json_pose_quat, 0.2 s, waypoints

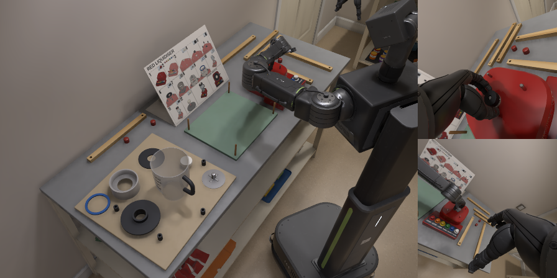R 449 -155 1286, 0 0 -100, 94 35 0, 81, tips 13 -10 103, 18 89 104, 3 90 105, -11 90 102, -24 88 86. L 642 67 961, 0 0 -100, -100 -5 0, 36, tips 13 -15 105, 20 -63 105, 5 -63 105, -9 -34 55, -18 -33 49. Base. Camera -582 884 2051, 62 -26 -74, -40 -92 -1
{"right": {"position": [0.449, -0.155, 1.286], "rotation": [0.000, -0.571, -0.821, 0.000], "gripper": 0.081, "thumb": [0.013, -0.010, 0.103], "index": [0.018, 0.089, 0.104], "middle": [0.003, 0.090, 0.105], "ring": [-0.011, 0.090, 0.102], "little": [-0.024, 0.088, 0.086]}, "left": {"position": [0.642, 0.067, 0.961], "rotation": [0.002, -0.723, 0.691, 0.000], "gripper": 0.036, "thumb": [0.013, -0.015, 0.105], "index": [0.020, -0.063, 0.105], "middle": [0.005, -0.063, 0.105], "ring": [-0.009, -0.034, 0.055], "little": [-0.018, -0.033, 0.049]}, "base": [0.000, 0.000, 0.000]}

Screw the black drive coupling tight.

{"left": {"rotation": [0.002, -0.723, 0.691, 0.001], "gripper": 0.029, "thumb": [0.013, -0.021, 0.105], "index": [0.020, -0.058, 0.105], "middle": [0.005, -0.058, 0.105], "little": [-0.017, -0.032, 0.050]}}
